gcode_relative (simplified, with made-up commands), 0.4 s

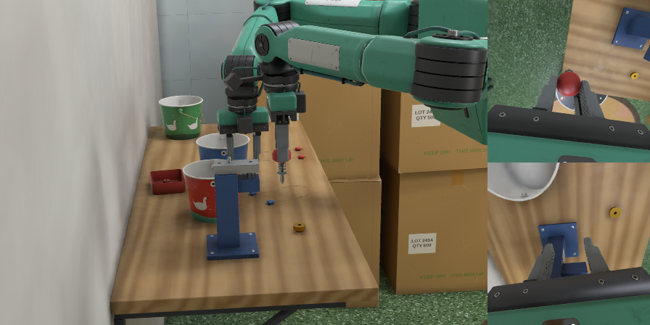R 570 -154 183, 1 0 -100, -100 9 -1, 46. L 562 141 292, -1 0 -100, -18 -98 0, 34. Base. Camera 942 1497 734, -21 -93 -31, -97 23 -3

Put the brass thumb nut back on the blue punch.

T1 G91 G1 X-65.8 Y3.5 Z-67.2 A0.1 B-0.1 C4.7 S46.1
T2 G91 G1 X-0.1 Y0.4 Z0.0 A0.0 B0.0 C0.0 S24.5
